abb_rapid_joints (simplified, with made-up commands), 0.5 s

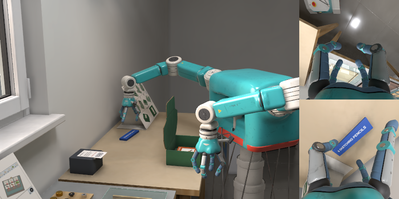R joints 70 92 -81 84 103 -73 44, 439 -567 853, 0 1 -100, 78 -63 -1, 67, tips 0 -43 123, 93 0 111, 0 37 123, -96 0 109. L joints 96 85 -98 119 100 -72 6, 400 342 890, -1 0 -100, -71 70 1, 54, tips 0 33 123, 33 0 123, 0 -34 123, -33 0 123. Torso joints 368. Base. Camera 960 1431 1410, -30 -93 -21, -95 31 -1
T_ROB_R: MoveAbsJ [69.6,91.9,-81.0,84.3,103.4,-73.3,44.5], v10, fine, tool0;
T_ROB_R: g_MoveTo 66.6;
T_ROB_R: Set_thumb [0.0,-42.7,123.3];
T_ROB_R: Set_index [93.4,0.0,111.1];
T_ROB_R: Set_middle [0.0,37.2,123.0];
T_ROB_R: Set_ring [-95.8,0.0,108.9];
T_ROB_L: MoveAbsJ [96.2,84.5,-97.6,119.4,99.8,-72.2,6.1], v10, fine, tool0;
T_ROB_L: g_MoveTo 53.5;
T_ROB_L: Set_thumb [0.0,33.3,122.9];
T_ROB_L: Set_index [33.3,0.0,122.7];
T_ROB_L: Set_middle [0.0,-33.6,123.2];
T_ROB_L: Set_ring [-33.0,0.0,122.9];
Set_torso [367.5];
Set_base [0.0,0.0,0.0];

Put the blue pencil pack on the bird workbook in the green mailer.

T_ROB_R: MoveAbsJ [68.7,89.4,-84.9,82.8,103.2,-68.2,44.2], v80, fine, tool0;
T_ROB_R: g_MoveTo 63.4;
T_ROB_R: Set_thumb [0.0,-38.4,122.8];
T_ROB_R: Set_index [96.2,0.0,108.4];
T_ROB_R: Set_middle [0.0,38.8,123.0];
T_ROB_R: Set_ring [-96.5,0.0,108.1];
T_ROB_L: MoveAbsJ [96.3,84.4,-97.6,119.3,99.9,-72.3,6.1], v10, fine, tool0;
T_ROB_L: g_MoveTo 53.6;
T_ROB_L: Set_thumb [0.0,33.8,123.1];
T_ROB_L: Set_index [33.1,0.0,122.6];
T_ROB_L: Set_middle [0.0,-33.5,123.3];
T_ROB_L: Set_ring [-33.1,0.0,123.1];
Set_base [-0.2,0.0,0.0];
